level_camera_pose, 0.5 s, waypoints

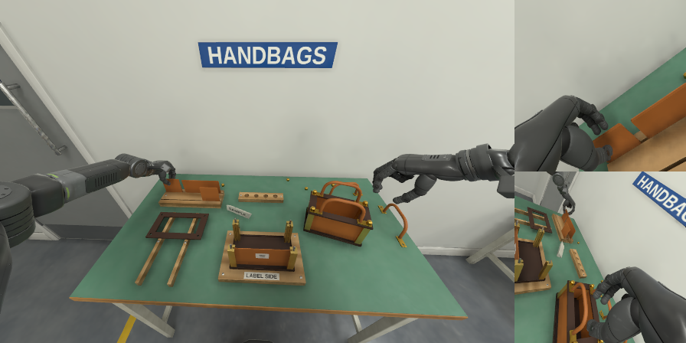R 329 306 308, -12 98 13, -66 -18 73, 31, tips 15 23 125, 24 70 126, 6 69 125, -10 40 66, -21 39 59. L -398 506 595, 1 99 17, -5 17 -98, 22, tips 15 -28 125, 24 -65 125, 6 -65 125, -10 -40 66, -22 -39 59. Base. Camera 1408, 0 61 79, 100 0 0
R582577327488598513434482573031t500500500i500500500m500500500r500500500l500500500 L401626399501599517495517402022t500500500i500500500m500500500r500500500l500500500 B500500500

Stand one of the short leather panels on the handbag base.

Ri499500500 L401628399501599517495517401013t500494500i500504500m500505500l500499500
